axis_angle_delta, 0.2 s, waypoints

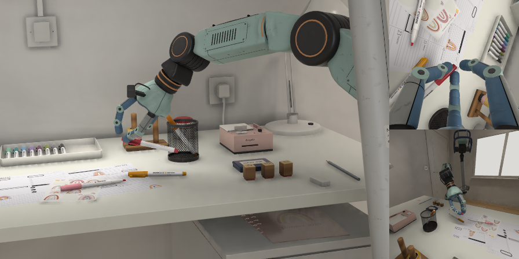R 636 469 97, 30 56 -77, 94 -5 33, 13, tips 0 -12 147, 17 9 147, -10 7 148. Camera -855 698 423, 95 -25 -21, -26 -97 -2

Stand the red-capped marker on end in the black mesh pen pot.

position: 0.8 -1.3 3.1; rotation: 0.50 -0.37 -0.78 9.0; gripper: 0.0; thumb: 0.0 0.5 -0.3; index: 0.0 0.0 0.0; middle: 0.7 -1.0 -0.5
